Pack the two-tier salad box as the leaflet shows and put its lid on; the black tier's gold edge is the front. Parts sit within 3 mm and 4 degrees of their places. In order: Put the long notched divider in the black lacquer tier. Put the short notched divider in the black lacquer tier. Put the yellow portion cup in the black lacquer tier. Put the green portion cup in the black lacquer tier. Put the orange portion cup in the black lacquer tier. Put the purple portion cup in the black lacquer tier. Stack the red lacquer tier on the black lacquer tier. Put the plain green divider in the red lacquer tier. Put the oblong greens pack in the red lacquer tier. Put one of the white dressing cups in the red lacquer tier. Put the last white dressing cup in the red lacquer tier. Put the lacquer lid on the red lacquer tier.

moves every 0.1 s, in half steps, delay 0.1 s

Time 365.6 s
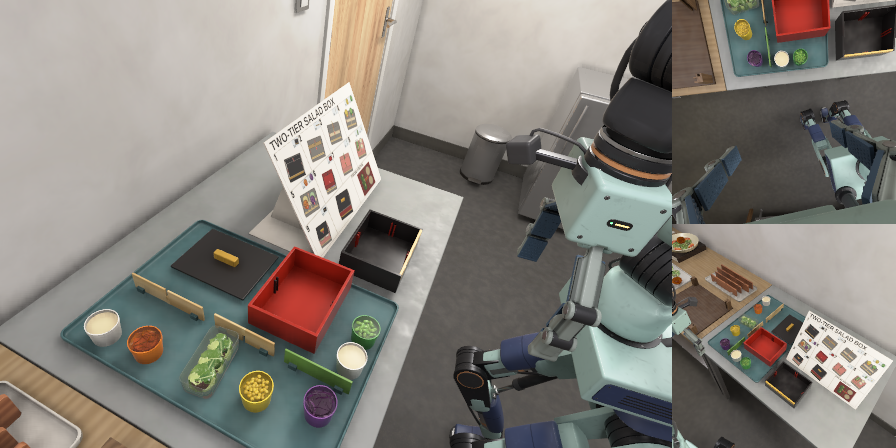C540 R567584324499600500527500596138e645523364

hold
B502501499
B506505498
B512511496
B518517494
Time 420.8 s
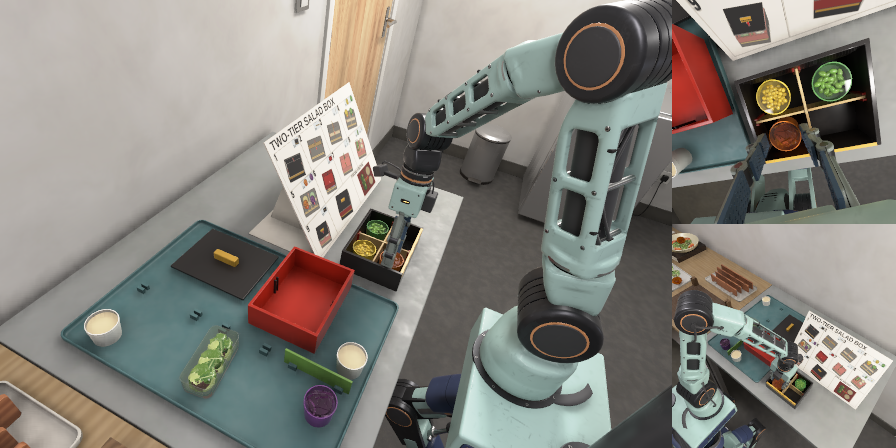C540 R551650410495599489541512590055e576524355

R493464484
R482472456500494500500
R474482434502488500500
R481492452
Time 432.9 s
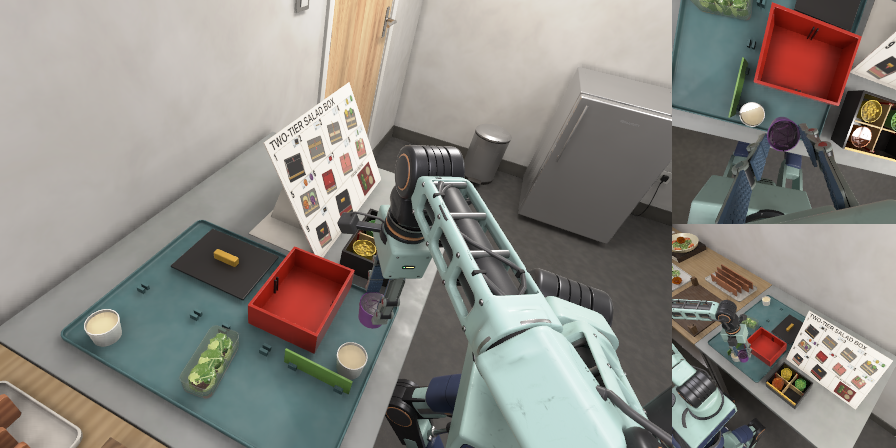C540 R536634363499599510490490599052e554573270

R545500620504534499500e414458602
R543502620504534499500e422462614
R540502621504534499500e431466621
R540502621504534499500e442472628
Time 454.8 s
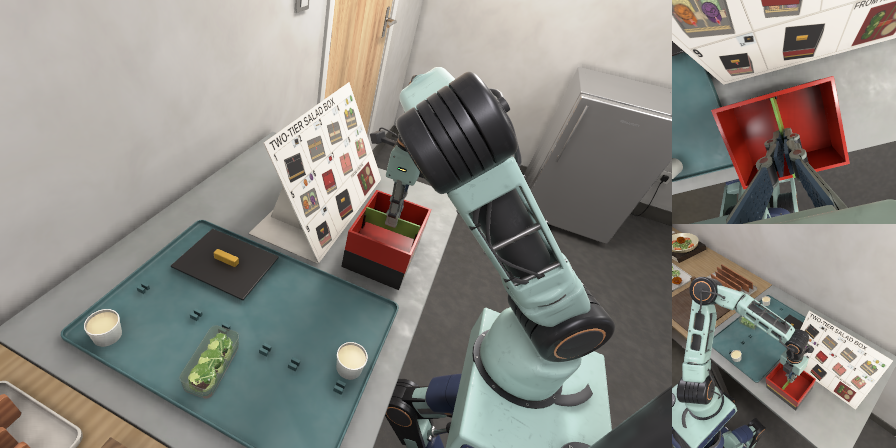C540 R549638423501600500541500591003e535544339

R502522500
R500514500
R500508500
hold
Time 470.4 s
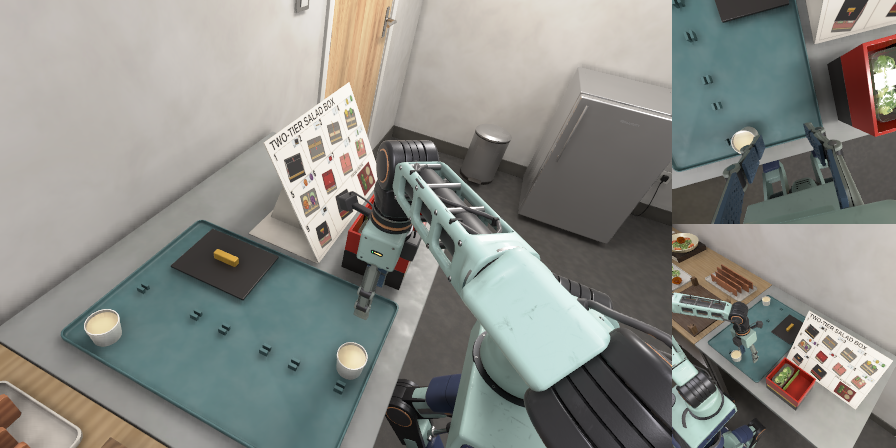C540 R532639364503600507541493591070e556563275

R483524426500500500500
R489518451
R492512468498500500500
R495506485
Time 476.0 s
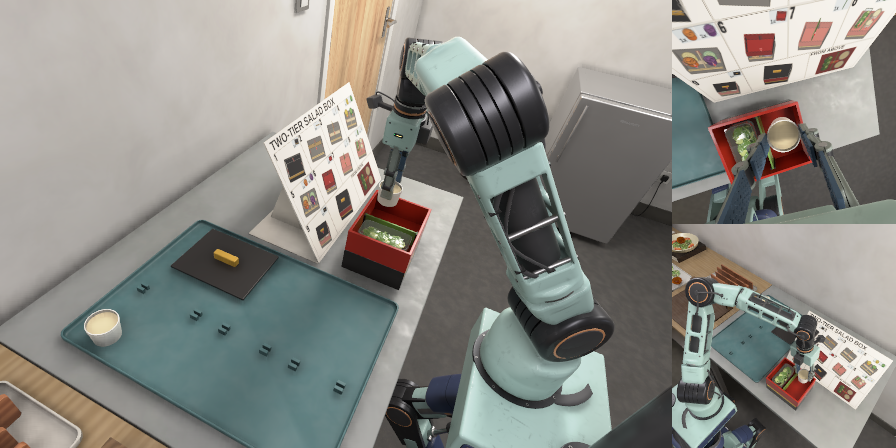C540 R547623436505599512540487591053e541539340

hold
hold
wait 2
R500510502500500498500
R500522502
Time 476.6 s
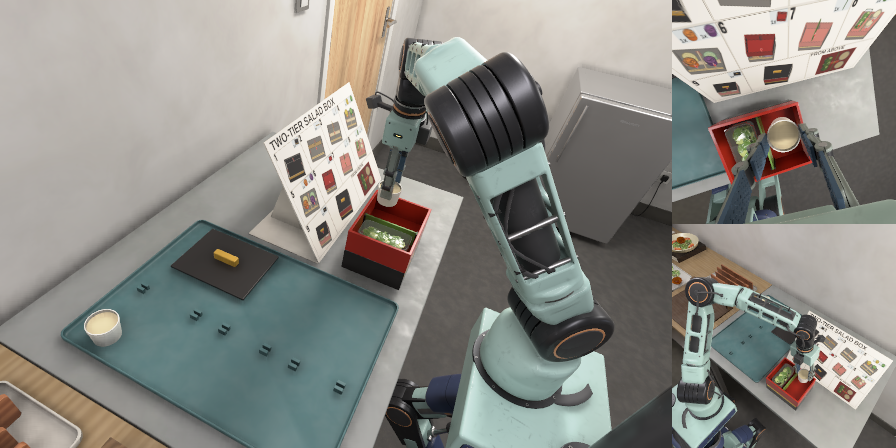C540 R547623436505599512540487591053e541539340

R498536502500500498500
R500542500e484512507
R500546500e482514509
R500544500
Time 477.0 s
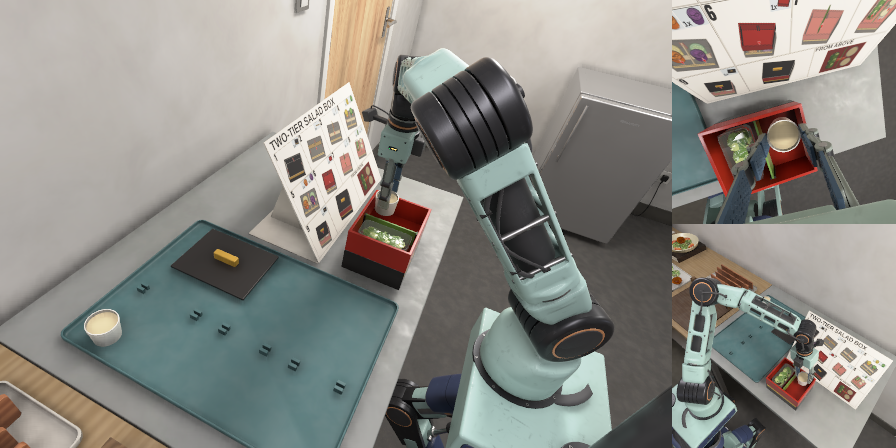C540 R547631436506599512540487591053e538541342

R500536500
R502522498
R500510498
hold
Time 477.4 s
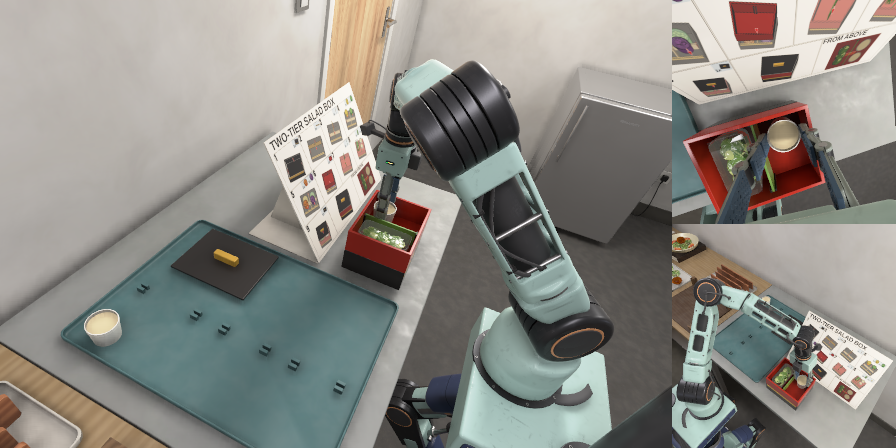C540 R547638436506599512540486591053e536543343

hold
hold
R500500500500500500510
hold
hold
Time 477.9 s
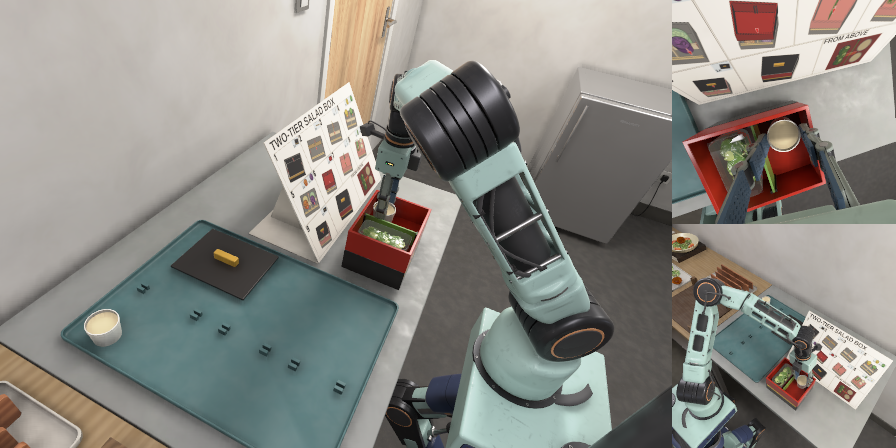C540 R547638436506599512540486591058e536543343

hold
hold
R500500500500500500493
hold
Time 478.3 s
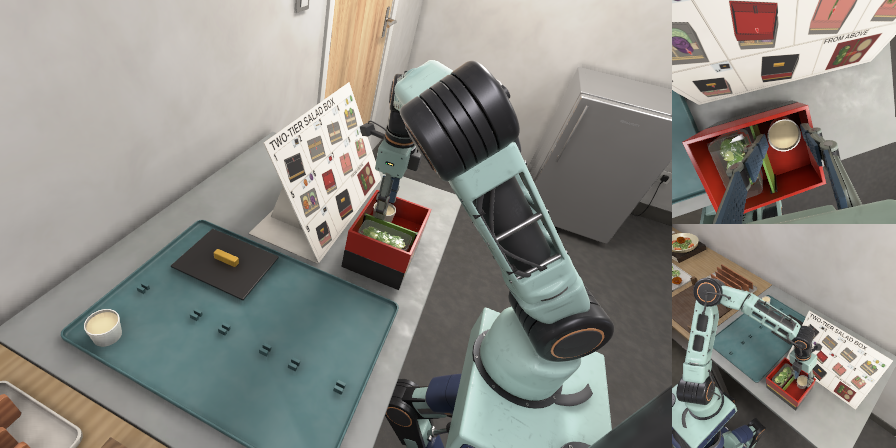C540 R547638436506599512540486591062e536543343

hold
hold
R500486500
R500470500
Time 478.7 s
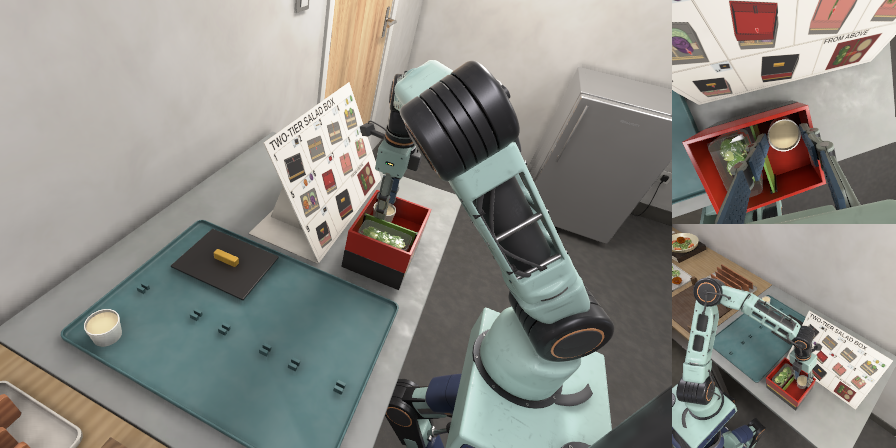C540 R547638436506599512540487591056e536543343

R497464495
R493468484
R476478463498498500500e504500458
R458488439498496500514e501504437
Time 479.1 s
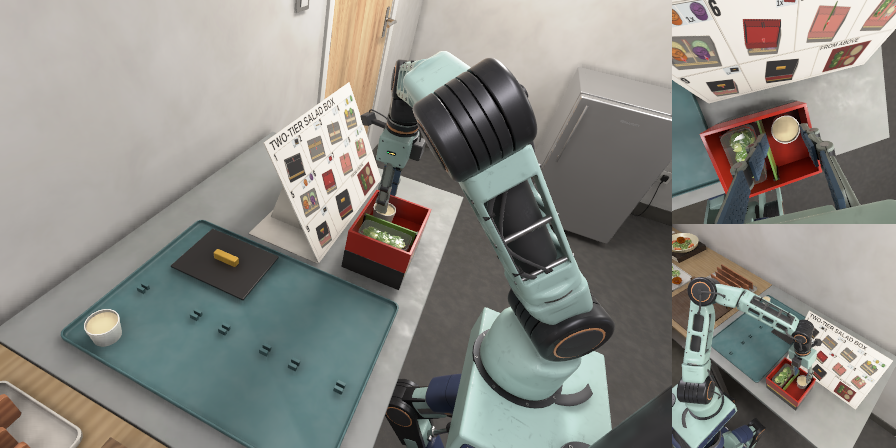C540 R545630433506599512540486591056e539541340

R436498419500490500500e504506421
R421504408498486500500e508510414
R412508406498482500500e509514420
R409510410498480500500e509514430
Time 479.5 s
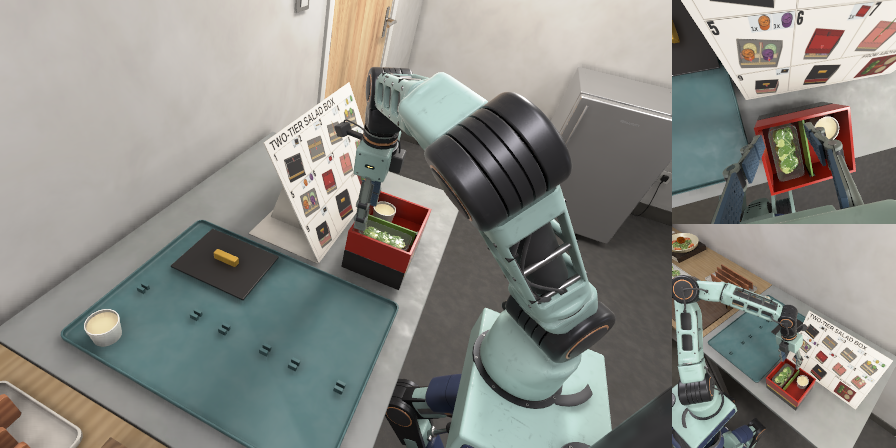C540 R530630416505599512532487594070e539543324

R406512413498480500500e507516442
R402512417498480502500e505518452
R399514418498482502500e501520460
R399514422498482502500e496520469
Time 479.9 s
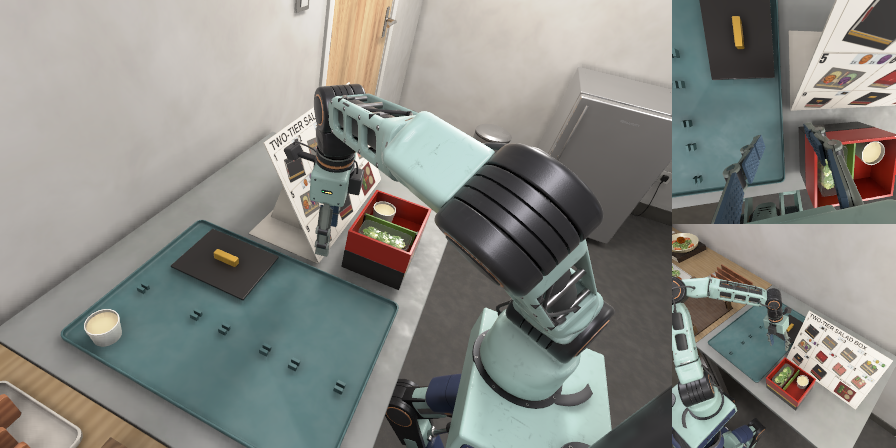C540 R509633397504599513518487598070e541547310

R398516424496480501500e490522478
R395516428496480501500e485524483
R393516431498480502500e480528488
R390516433497480504500e475530493
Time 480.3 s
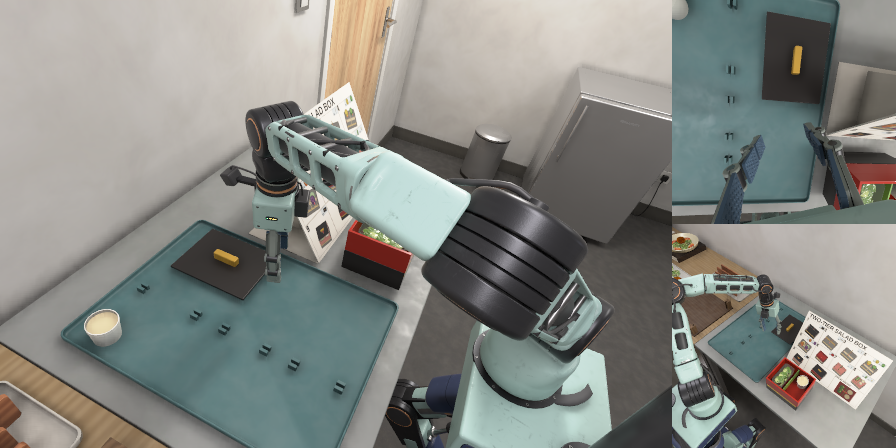C540 R486636381502599512503488599070e538552304

R390516437497480504500e469534502
R387516438498480502500e464538510
R385516442498480502500e458542517
R384516446497480504500e453548524
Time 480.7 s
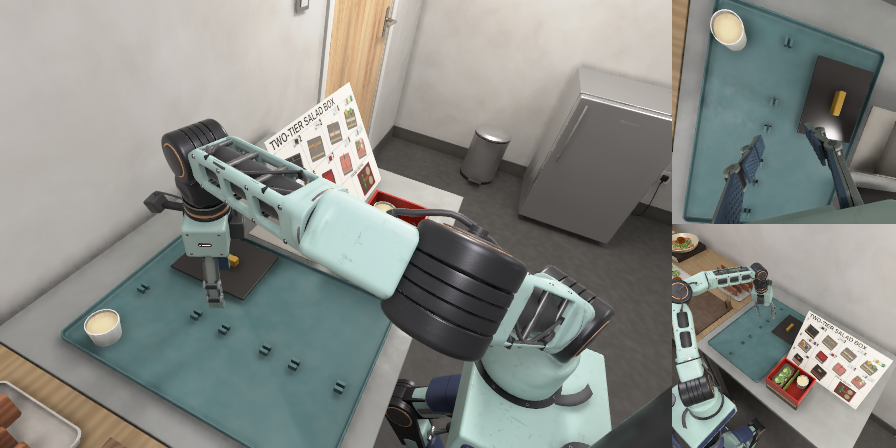C540 R462639367501599511488489599070e531561303

R383518450497484504500
R385518450497486504500
R396516458
R414512470499496504500
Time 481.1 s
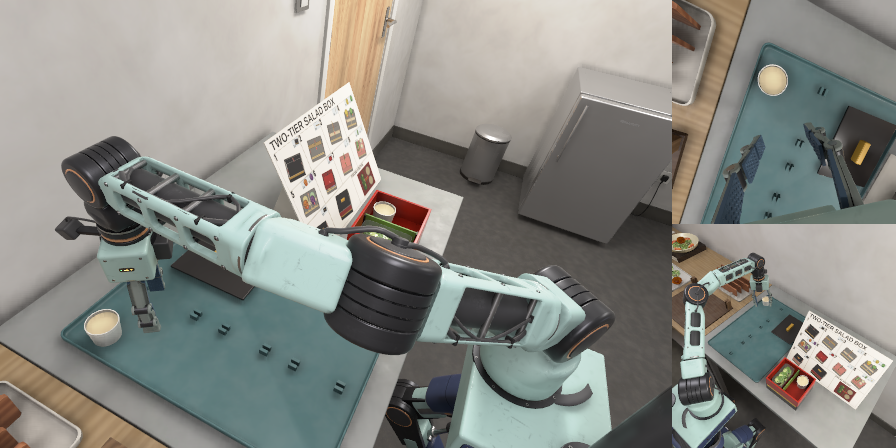C540 R437643355499599510477490597070e520573311

R441508481
R465504489
R482500497
R494500501498500502500
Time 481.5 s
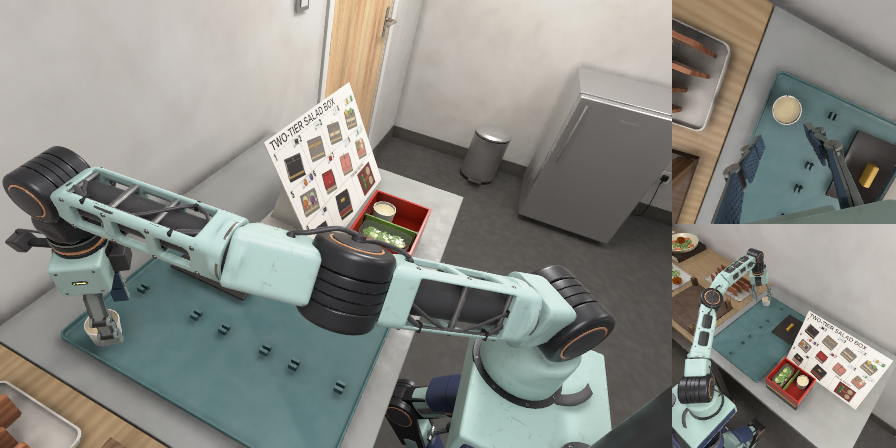C540 R426645351498599511476489597070e513582322

hold
hold
hold
hold
B504501500
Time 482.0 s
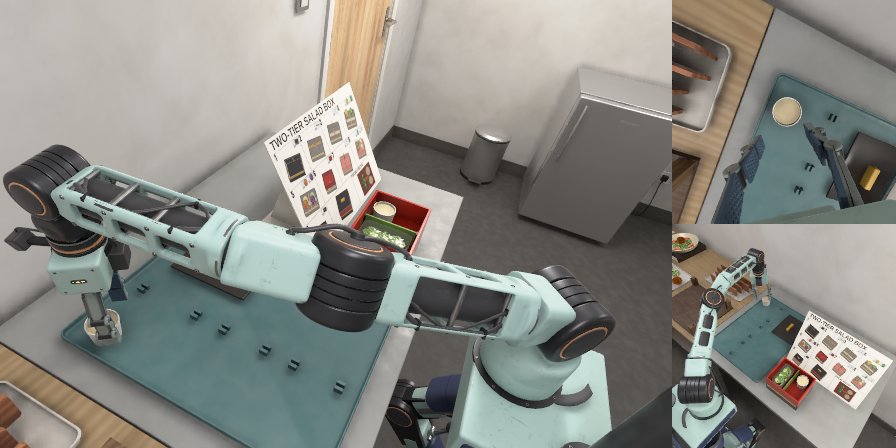C540 R426645351498600510476490597070e512582323

B513503500
B522505499
B522505499
B512503500
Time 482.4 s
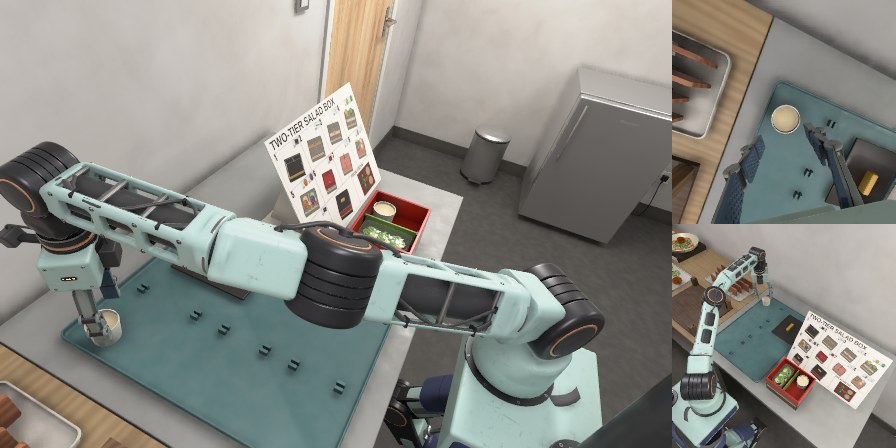C540 R421645353497600510476490597070e507582324

hold
hold
hold
hold
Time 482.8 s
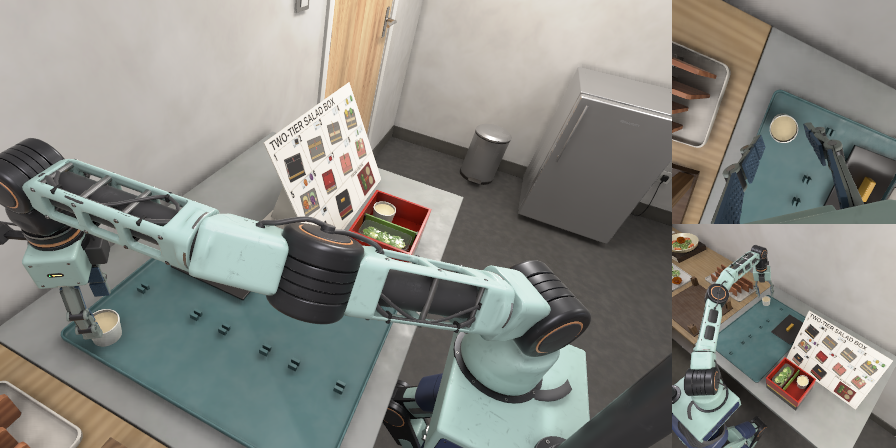C540 R418644353498600510476490597070e504582325

hold
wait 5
R499508504
R497516506
R497528504
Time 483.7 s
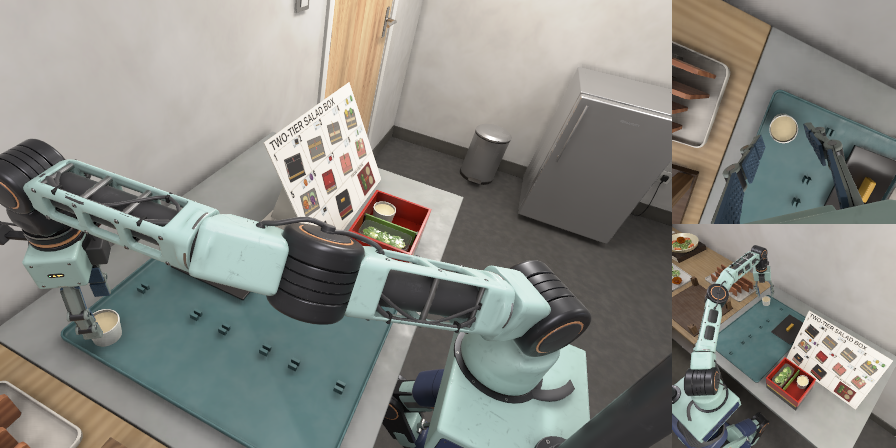C540 R418645353498600510476490597070e504582325

R500534502
R500528500
R500518500
hold
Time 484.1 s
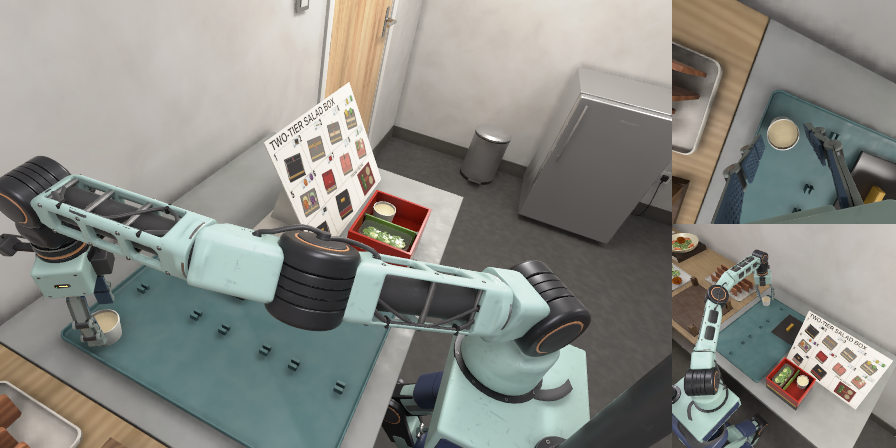C540 R417651354498600509476490597070e504584324

hold
R500500500500500500476
hold
hold
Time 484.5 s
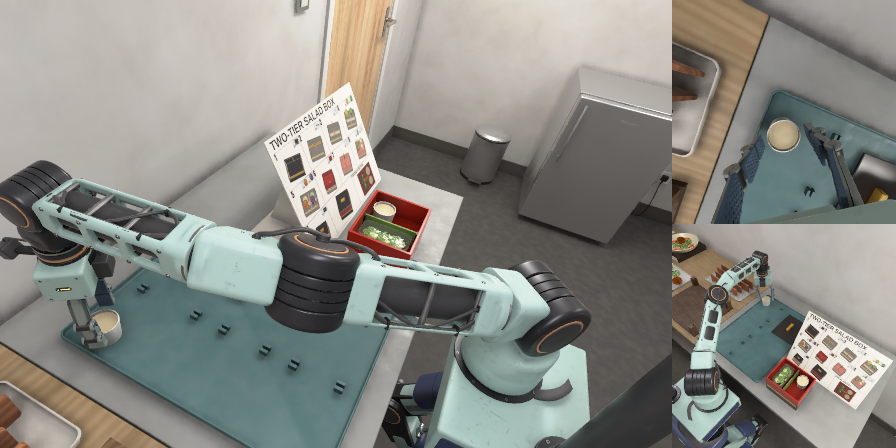C540 R417652354498600510476490597069e504585323

hold
hold
hold
hold
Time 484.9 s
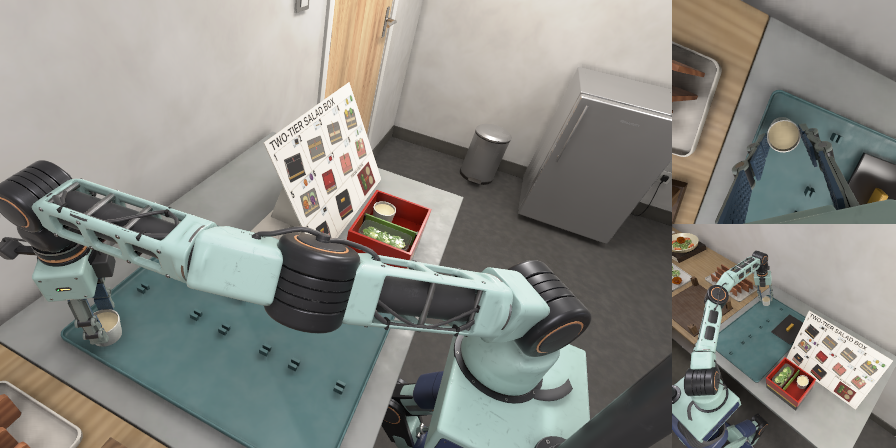C540 R417652354498600510476490597052e504585323

R500500502500500500490
hold
hold
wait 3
R500486498
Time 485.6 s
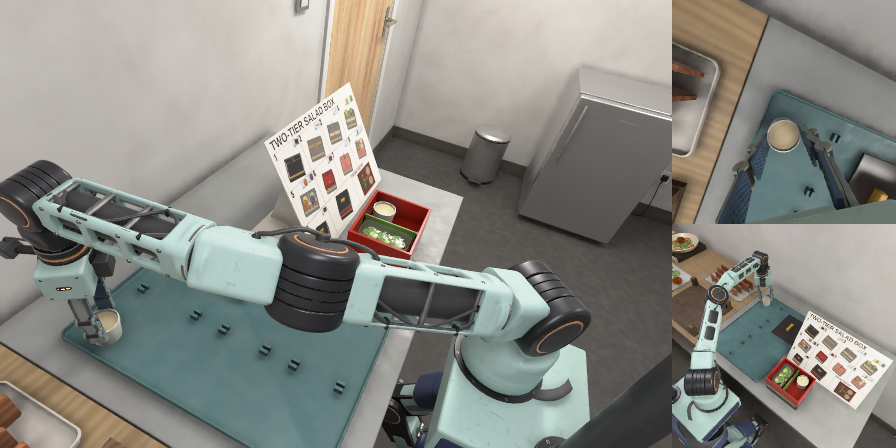C540 R417652354498600510476490597052e504585324

R502472500
R508458503
R515452509500502500500
R530450516
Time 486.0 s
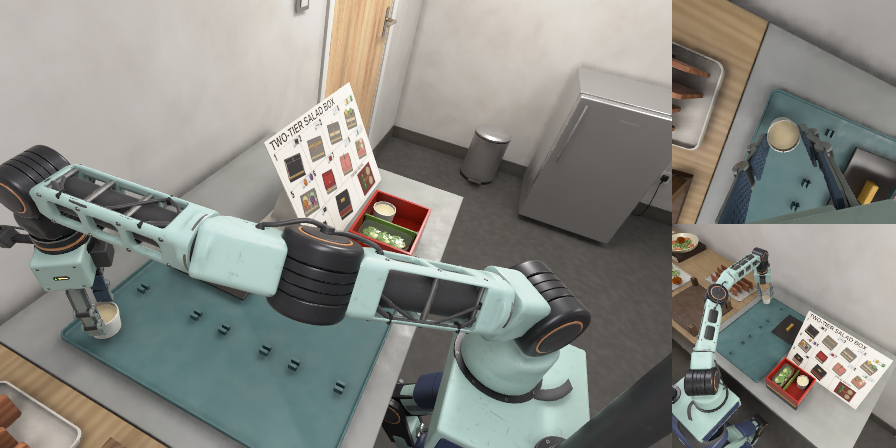C540 R418646355498600509477490597052e504582324

R543454522500504500500e524458472
R558458529500506498500
R570462537502508498500
R583464546502512498500
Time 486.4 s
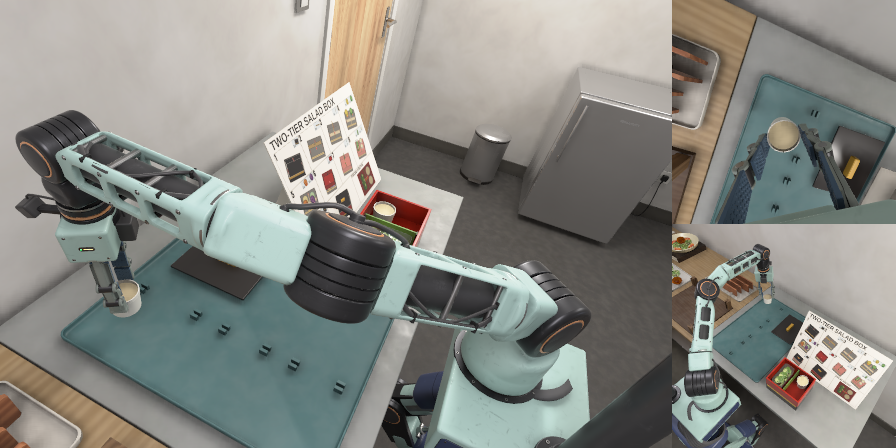C540 R429636360498600509480490598052e510573319

R596464552502516498500e547446468
R604468556502516498500e546450472
R607472557501516496500e547452478
R607476559501518496500e543456488
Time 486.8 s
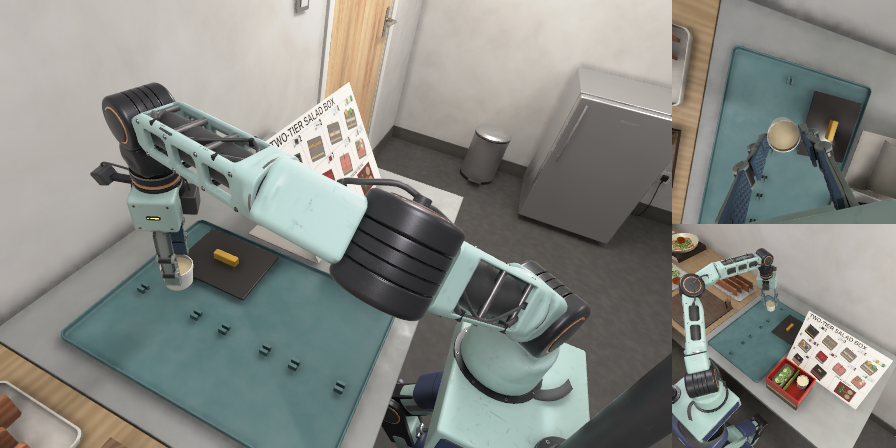C540 R450629371498599510491490599052e520560311

R607480559503518496500e540460491
R609482559502516498500e540464493
R609484559502516498500
R609486559503518496500
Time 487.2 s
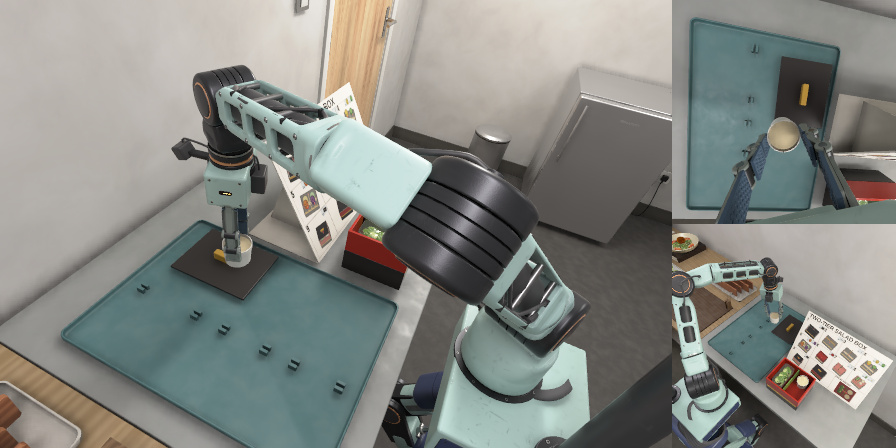C540 R474625384500599511503489599052e530550309

R609486559503518496500e529472507
R609488559502518498500e525476509
R609490561502516498500e520478514
R609492561500516498500e517480517
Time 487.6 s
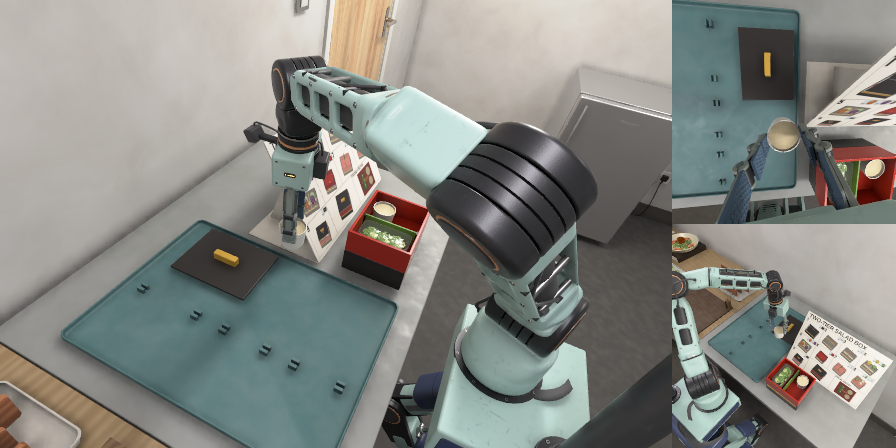C540 R498623396501599512516488598052e538543310

R609492561500518498500
R611492561503518496500
R609494561503518496500
R609494561502516498500e506484536
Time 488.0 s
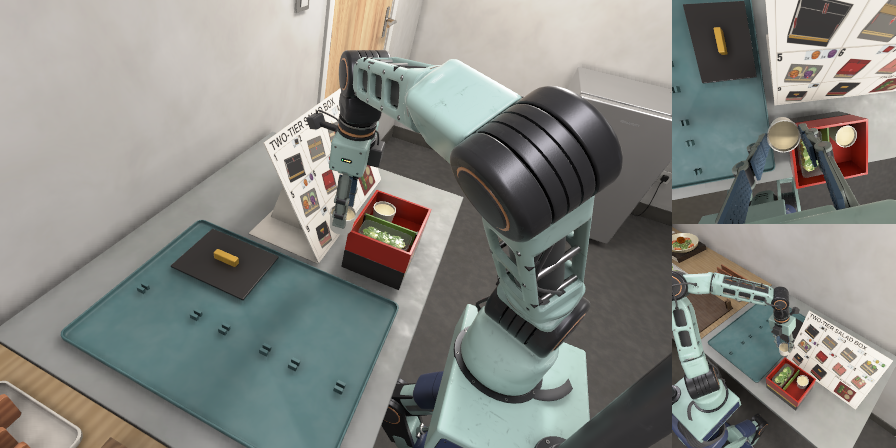C540 R522622408503599511528488595052e542538315

R609496561502516498500
R609498559502514498500
R603500558502510498500
R592500550
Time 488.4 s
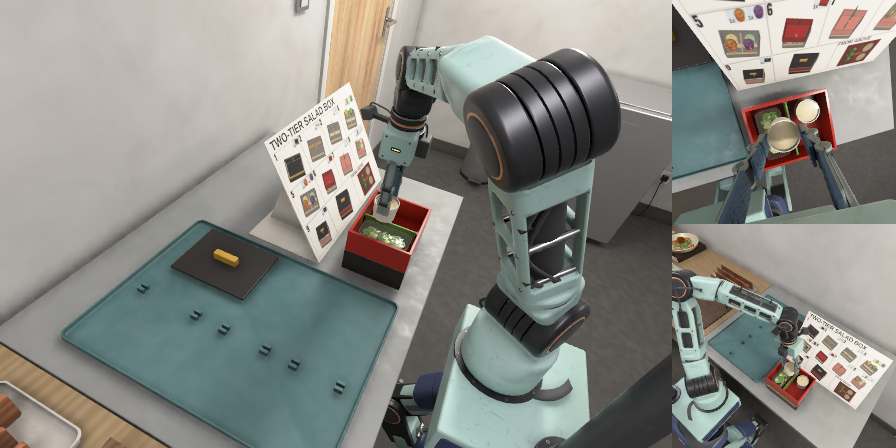C540 R546621421505599511539488591052e545533325

R574500540
R549500530
R529502520
R513500508
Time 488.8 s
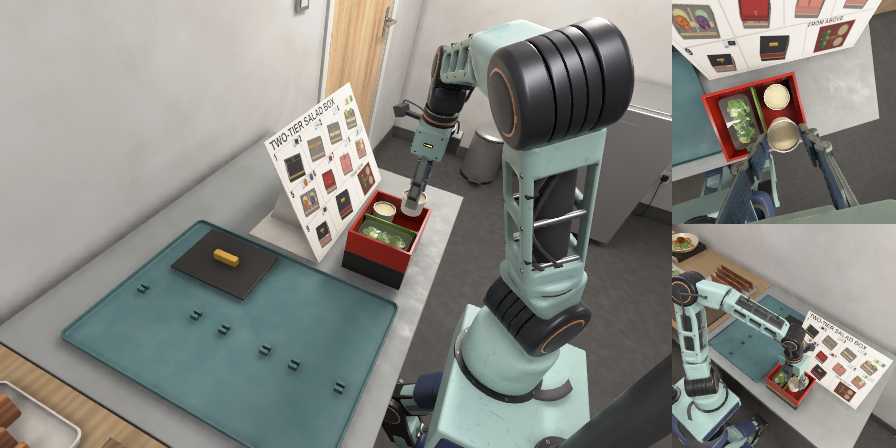C540 R561622428505599512540488591052e551529335

hold
hold
hold
hold
hold
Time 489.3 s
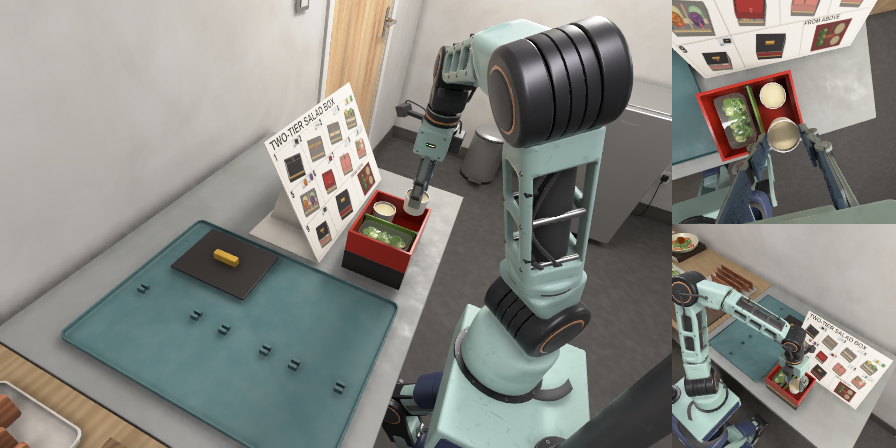C540 R562622429505599512540487591052e551529336

hold
R498510502500502498500e487504502
R496522501e485506505
R498536502500500498500
R500544500
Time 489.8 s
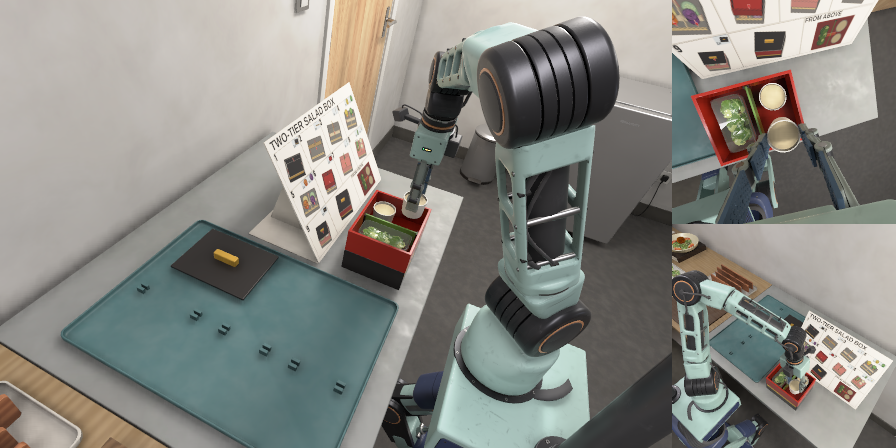C540 R561625429507599512540486591052e549529337

R500548498
R500546498
R500536500
R500524500
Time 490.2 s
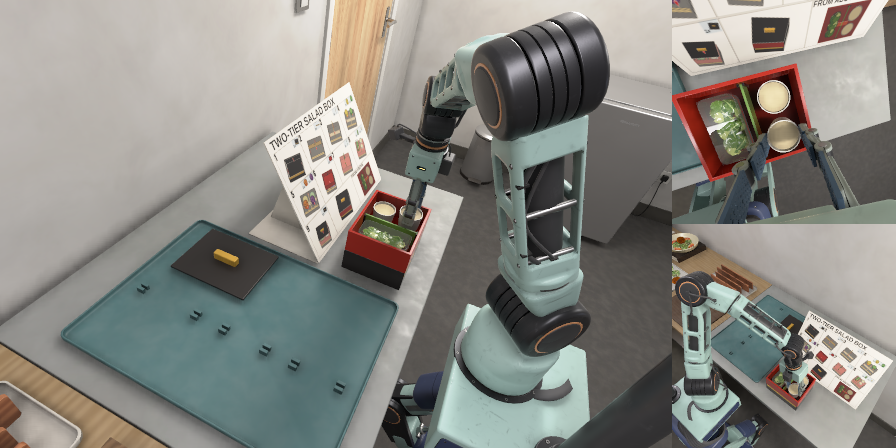C540 R561636429507599512540486591052e549529340

R500512500
hold
hold
R500498500500500500510
R500500500500500500503
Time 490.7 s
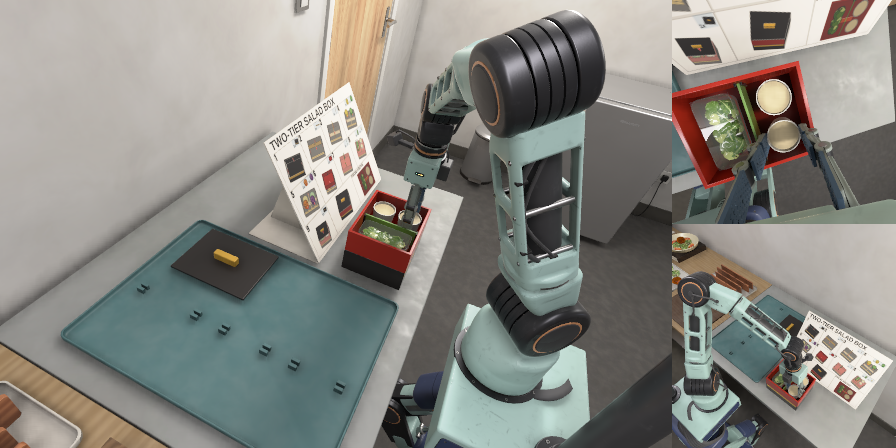C540 R561638429507599512540486591052e549529342

R500500500
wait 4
R500502500
R500504500500500500491
hold
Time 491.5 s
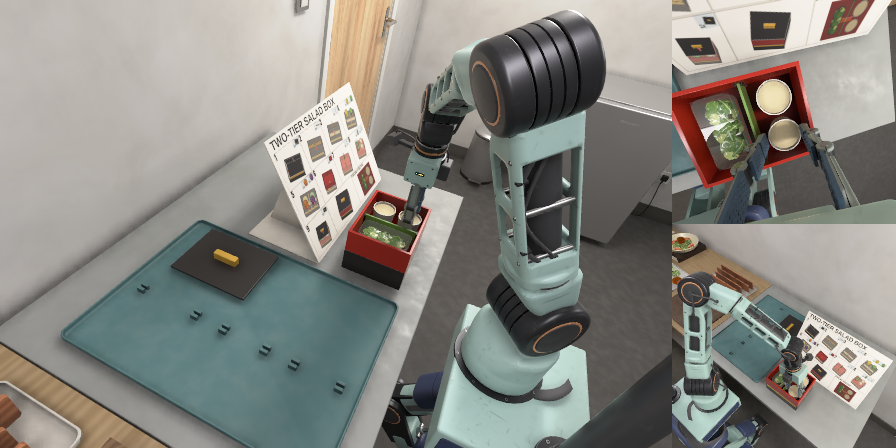C540 R561638429507599512540486591055e549529342

hold
hold
R500504500498500500497
hold
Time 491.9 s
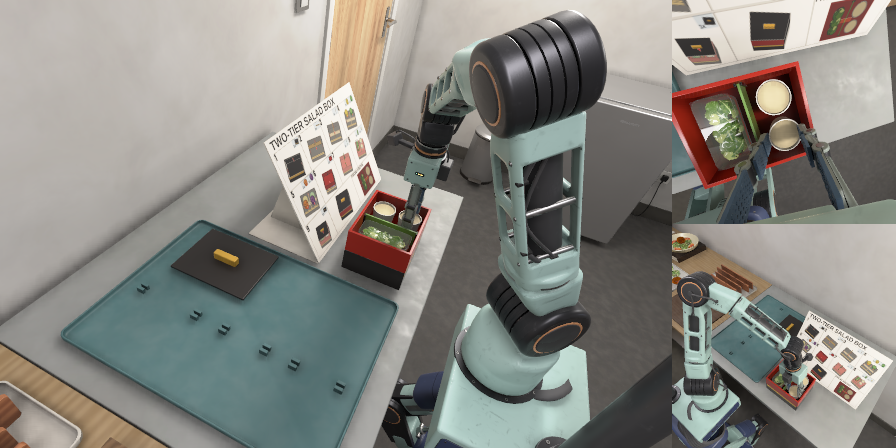C540 R561638429507599513540486591048e549529342

hold
hold
R498506502
hold
R498504502500500500509
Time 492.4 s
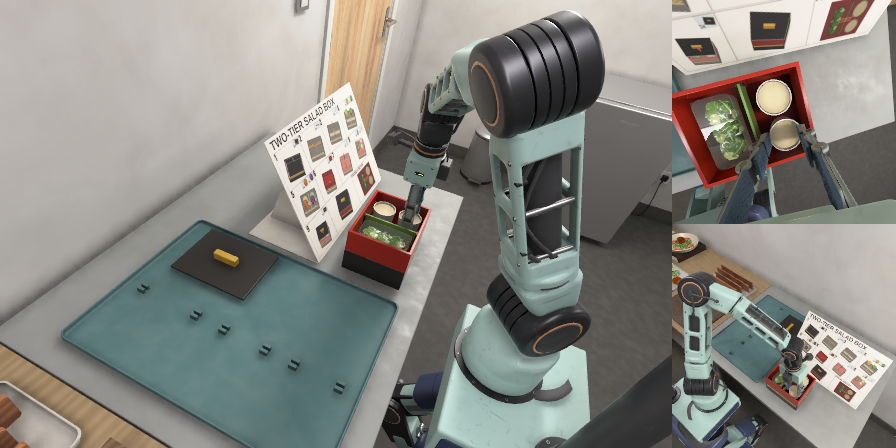C540 R561638429507599512540486591046e549529342

hold
hold
hold
hold
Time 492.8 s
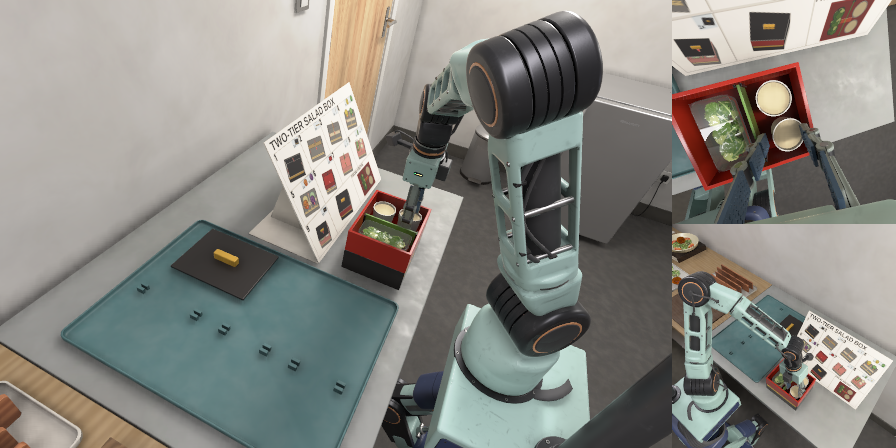C540 R561638429507599513540486591055e548530342

hold
R500490500
R500476500498500502500
R500460502491500504500e513494506
R502456502484500507460e520490522
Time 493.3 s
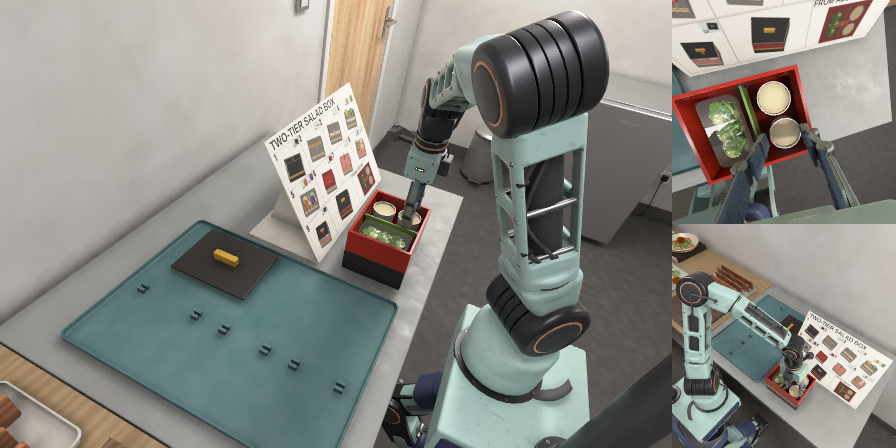C540 R561635429506599511540487591055e549529341

R505474505484500509460e522490537
R507496505486500508460e517494542
R503504505491500504464
R502502502
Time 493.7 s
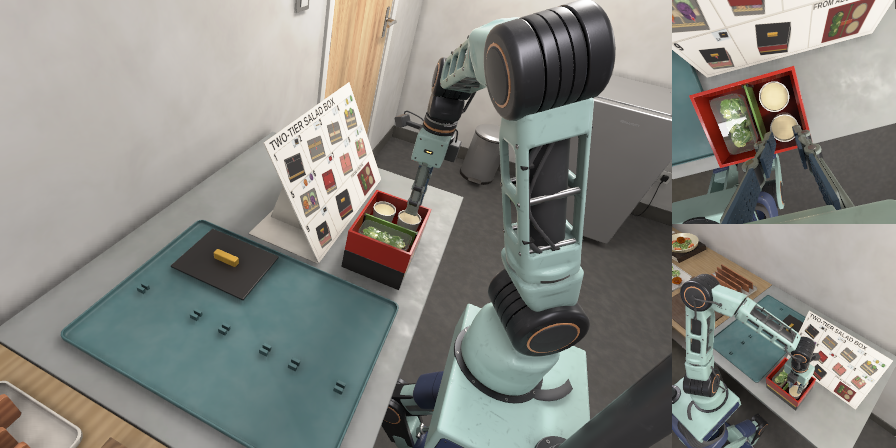C540 R562630430501600501541499591025e553527348

hold
hold
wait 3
R500506502
R500514502
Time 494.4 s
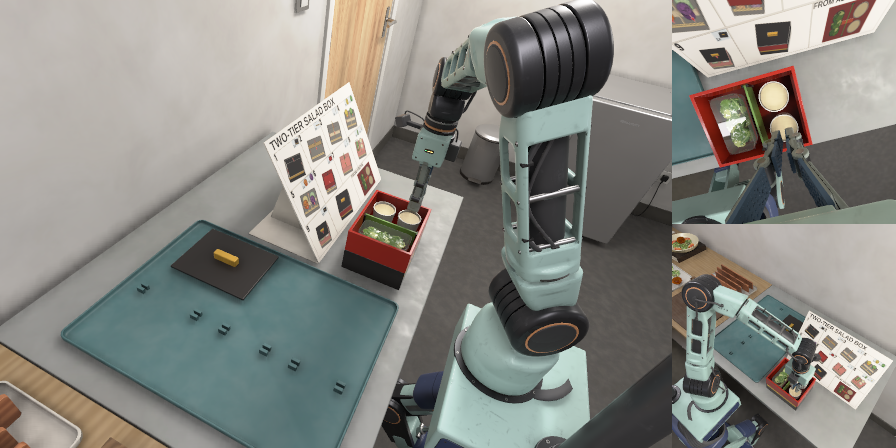C540 R562630430500600500540500591008e554527349

R500524502
R500530502
R500524502
R500514500
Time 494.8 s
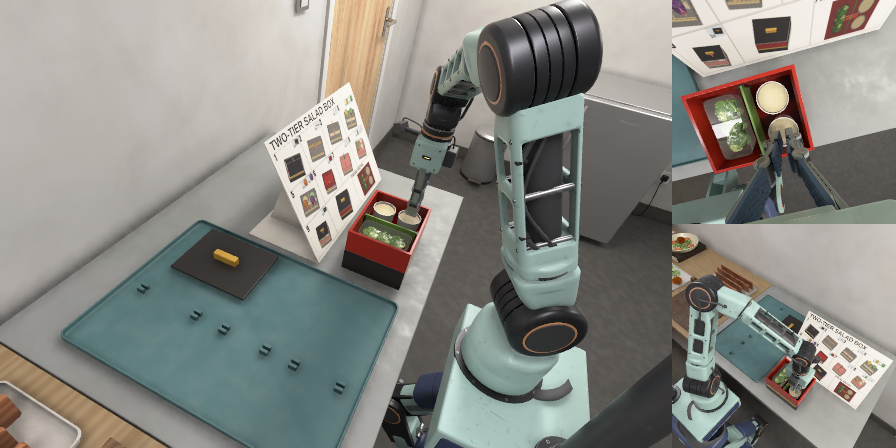C540 R562635431500600500540500591008e552528351

R500506500
R500502500
hold
hold
